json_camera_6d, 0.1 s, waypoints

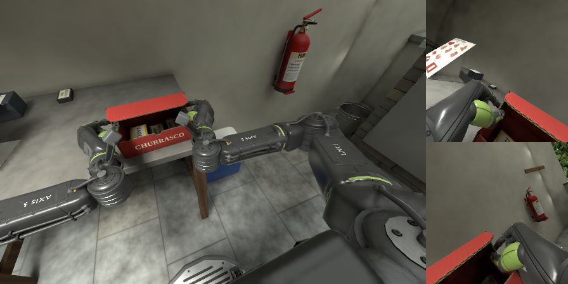R -89 -114 537, -67 -30 67, 60 -75 27, 0, tips 15 37 124, 17 55 124, 6 45 63, -10 43 56, -22 42 51. L -298 -53 476, 1 -50 86, 93 32 17, 0, tips 17 -38 124, 17 -55 126, 7 -45 62, -10 -43 56, -22 -42 51. Base. Camera 424, 0 -70 -72
{"right": {"position": [-0.089, -0.114, 0.537], "rotation": [-0.425, -0.586, -0.690, 0.604, -0.751, 0.265], "gripper": 0.000, "thumb": [0.015, 0.037, 0.124], "index": [0.017, 0.055, 0.124], "middle": [0.006, 0.045, 0.063], "ring": [-0.010, 0.043, 0.056], "little": [-0.022, 0.042, 0.051]}, "left": {"position": [-0.298, -0.053, 0.476], "rotation": [0.359, -0.804, -0.474, 0.933, 0.317, 0.170], "gripper": 0.000, "thumb": [0.017, -0.038, 0.124], "index": [0.017, -0.055, 0.126], "middle": [0.007, -0.045, 0.062], "ring": [-0.010, -0.043, 0.056], "little": [-0.022, -0.042, 0.051]}, "base": [0.000, 0.000, 0.000]}

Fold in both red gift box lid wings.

{"right": {"position": [-0.080, -0.103, 0.529], "rotation": [-0.441, -0.588, -0.678, 0.600, -0.755, 0.265], "gripper": 0.000, "thumb": [0.015, 0.035, 0.124], "index": [0.017, 0.056, 0.124], "middle": [0.006, 0.045, 0.063], "ring": [-0.010, 0.044, 0.055], "little": [-0.021, 0.042, 0.051]}, "left": {"position": [-0.298, -0.050, 0.480], "rotation": [0.365, -0.814, -0.452, 0.931, 0.327, 0.163], "gripper": 0.000, "thumb": [0.015, -0.053, 0.119], "index": [0.019, -0.039, 0.119], "middle": [0.007, -0.045, 0.063], "ring": [-0.010, -0.043, 0.056], "little": [-0.021, -0.041, 0.052]}, "base": [0.000, 0.000, 0.000]}
